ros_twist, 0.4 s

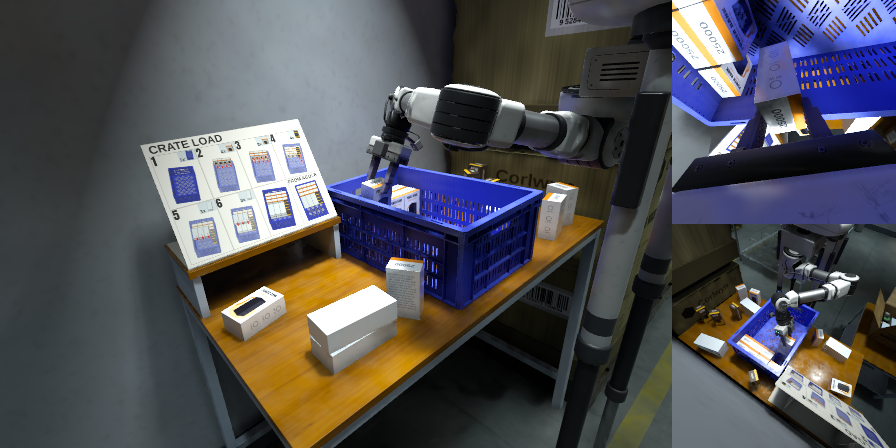R 639 236 1041, 12 38 -92, -99 -3 -14, 47. Base. Camera -55 861 1327, 76 -53 -39, -60 -80 -9

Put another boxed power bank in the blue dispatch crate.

twist: {linear: {x: 0.000, y: 0.000, z: -0.172}, angular: {x: 0.00, y: 0.00, z: -0.02}}
gripper: {position: 0.041}
cmd_vel: {linear: {x: 0.000, y: 0.000}, angular: {z: 0.000}}
